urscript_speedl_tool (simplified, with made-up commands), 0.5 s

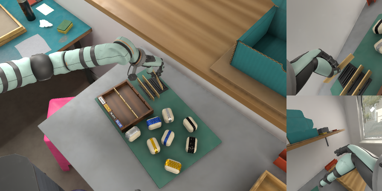R 8 464 89, 38 45 81, 92 -12 -37, 81, tips 13 -10 103, 18 89 104, 3 90 105. L 4 775 614, 8 100 4, -93 9 -35, 0, tips 13 -32 104, 18 -43 105, 3 -43 105. Base. Camera 863, -5 83 56, 100 6 0

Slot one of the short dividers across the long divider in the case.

right: speedl(in_tool([0.000, -0.001, 0.000, 0.00, 0.00, 0.00]), a=5)
right: rq_move(0)
right: set_thumb([0.000, 0.000, 0.000])
right: set_index([0.000, 0.000, 0.000])
right: set_middle([0.000, 0.000, 0.000])
left: speedl(in_tool([0.046, 0.077, -0.006, 0.00, 0.06, 0.68]), a=5)
left: rq_move(255)
left: set_thumb([0.000, 0.000, 0.000])
left: set_index([0.000, 0.000, 0.000])
left: set_middle([0.000, 0.000, 0.000])
set_base([0.000, 0.000, 0.000])
